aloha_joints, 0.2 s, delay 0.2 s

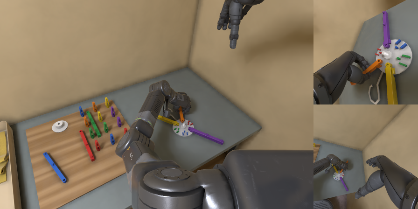R joints 126 9 -82 84 -92 98 -105, 435 44 505, -1 0 -100, 100 0 -1, 96, tips 15 -12 123, 21 106 124, 4 106 125, -13 107 122, -28 104 102. L joints 47 16 -36 56 71 -63 -82, 599 97 28, 32 -6 -95, -5 100 -8, 10, tips 15 -34 124, 24 -58 125, 6 -59 125, -10 -42 56, -22 -41 51. Torso joints 389. Base. Camera -97 260 741, 72 -4 -69, -2 -100 4
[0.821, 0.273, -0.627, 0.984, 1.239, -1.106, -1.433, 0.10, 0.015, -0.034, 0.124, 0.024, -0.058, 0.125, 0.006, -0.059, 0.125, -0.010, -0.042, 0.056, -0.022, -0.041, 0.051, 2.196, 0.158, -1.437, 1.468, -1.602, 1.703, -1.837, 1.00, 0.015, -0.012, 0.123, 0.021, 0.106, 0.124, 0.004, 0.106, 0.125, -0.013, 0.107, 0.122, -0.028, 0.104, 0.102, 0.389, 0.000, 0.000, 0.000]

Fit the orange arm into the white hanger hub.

[0.823, 0.259, -0.631, 0.976, 1.232, -1.098, -1.430, 0.00, 0.016, -0.043, 0.120, 0.023, -0.053, 0.123, 0.006, -0.054, 0.123, -0.011, -0.042, 0.056, -0.021, -0.041, 0.051, 2.196, 0.158, -1.437, 1.468, -1.602, 1.703, -1.837, 1.00, 0.015, -0.012, 0.123, 0.021, 0.106, 0.124, 0.004, 0.106, 0.125, -0.013, 0.107, 0.122, -0.028, 0.104, 0.102, 0.389, 0.000, 0.000, 0.000]
